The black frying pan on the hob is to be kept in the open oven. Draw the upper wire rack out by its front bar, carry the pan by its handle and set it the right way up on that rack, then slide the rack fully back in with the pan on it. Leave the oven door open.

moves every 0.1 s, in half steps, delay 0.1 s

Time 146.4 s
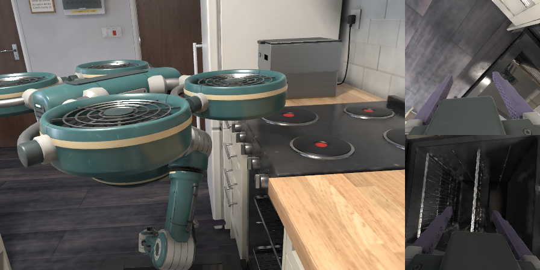C521 R508665463588524541526403501080e478623396 L460668577500600500574500433080e419606540

done
